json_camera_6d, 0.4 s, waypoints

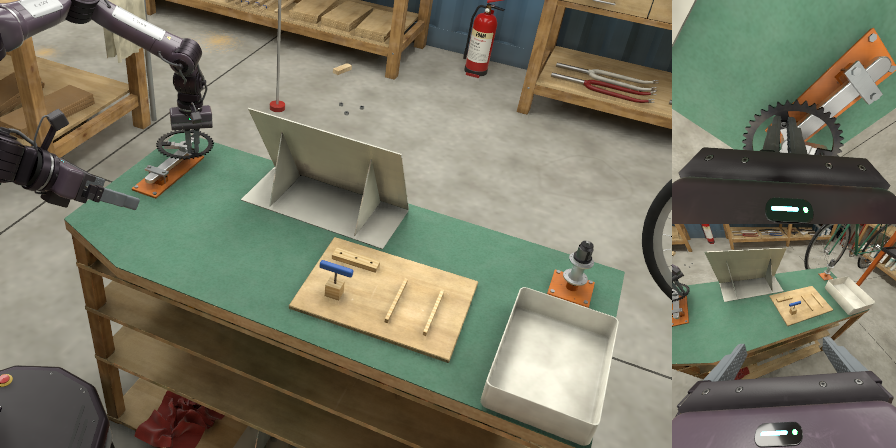R -384 -54 1226, 61 22 76, 69 31 -65, 110. L -404 -216 2009, -7 79 61, -97 10 -24, 9. Base. Camera 1992, 7 -79 -61
{"right": {"position": [-0.384, -0.054, 1.226], "rotation": [0.378, -0.925, -0.034, 0.695, 0.308, -0.650], "gripper": 0.110}, "left": {"position": [-0.404, -0.216, 2.009], "rotation": [0.249, 0.606, -0.755, -0.966, 0.100, -0.238], "gripper": 0.009}, "base": [0.000, 0.000, 0.000]}

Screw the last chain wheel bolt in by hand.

{"right": {"position": [-0.385, -0.055, 1.226], "rotation": [0.377, -0.926, -0.034, 0.694, 0.307, -0.651], "gripper": 0.110}, "left": {"position": [-0.405, -0.215, 2.009], "rotation": [0.237, 0.606, -0.759, -0.969, 0.089, -0.232], "gripper": 0.024}, "base": [0.000, 0.000, 0.000]}
